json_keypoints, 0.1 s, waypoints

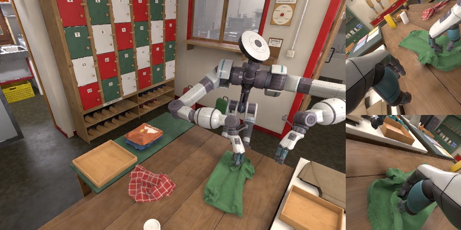R 660 30 31, 2 1 -100, 90 43 2, 16, tips 21 40 153, 30 76 154, 6 77 154. L 639 266 131, 0 0 -100, -92 38 0, 54, tips 21 -21 153, 30 -95 155, 6 -96 155. Base. Camera 1667 -10 902, -80 -32 -51, -38 93 2
{"right": {"points": [657.7, 29.0, 151.1, 643.8, 22.3, 30.8, 676.5, 38.0, 31.6], "thumb": [21.5, 39.9, 153.1], "index": [29.8, 76.2, 154.5], "middle": [5.7, 76.8, 154.3]}, "left": {"points": [639.0, 266.2, 250.8, 604.4, 279.9, 130.8, 673.3, 251.5, 130.9], "thumb": [21.2, -20.6, 153.1], "index": [30.0, -95.3, 154.9], "middle": [5.6, -95.7, 154.5]}, "base": [0.0, 0.0, 0.000]}

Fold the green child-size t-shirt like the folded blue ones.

{"right": {"points": [657.7, 28.9, 144.4, 643.9, 22.2, 24.0, 676.4, 37.8, 24.8], "thumb": [21.6, 39.9, 153.2], "index": [29.7, 76.2, 153.8], "middle": [5.7, 77.0, 153.4]}, "left": {"points": [639.7, 265.5, 250.9, 604.9, 278.7, 130.9, 674.1, 251.1, 130.9], "thumb": [21.4, -20.4, 153.1], "middle": [5.7, -95.2, 154.5]}}
